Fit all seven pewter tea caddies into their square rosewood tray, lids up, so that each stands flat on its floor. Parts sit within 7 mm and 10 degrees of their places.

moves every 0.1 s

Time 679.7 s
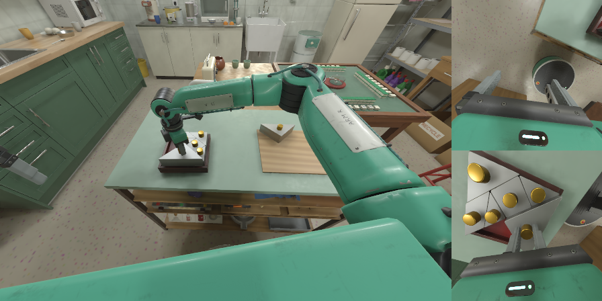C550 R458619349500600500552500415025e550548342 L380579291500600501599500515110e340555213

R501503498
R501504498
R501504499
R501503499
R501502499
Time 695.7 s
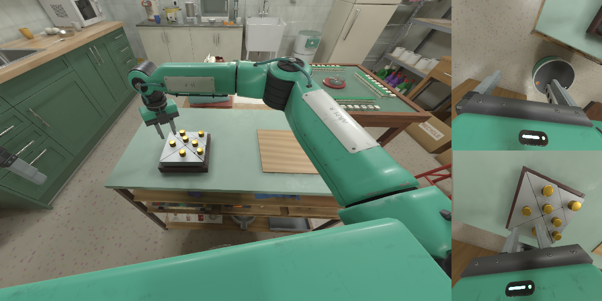C550 R448601355500600500586500551036e539544339 L380579291500600501599500515110e340555213

R517471462500500500540
R516481463500500500540
R513487469500500500540
R510492477499500499528
R507495485
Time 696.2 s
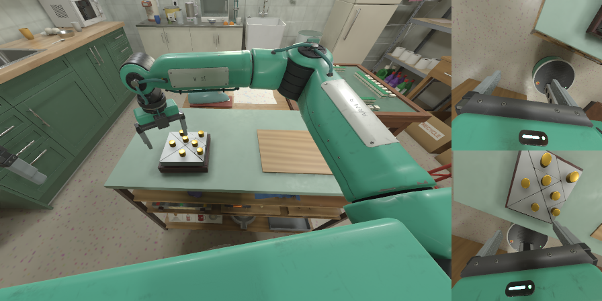C550 R453593340500600501586499551110e547537340 L380579291500600501599500515110e340555213

R504497492
hold
hold
hold
hold
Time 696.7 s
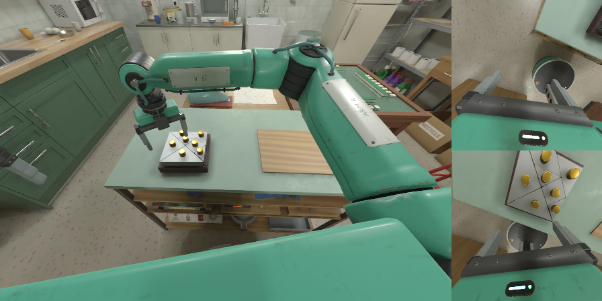C550 R454593338501600500586499551110e547537340 L380579291500600501599500515110e340555213

hold
hold
hold
hold
hold
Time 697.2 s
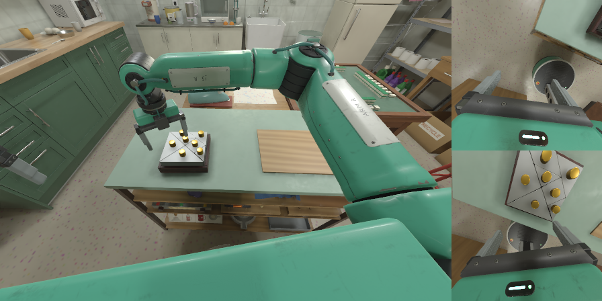C550 R454593338501600500586499551110e547537340 L380579291500600501599500515110e340555213

done
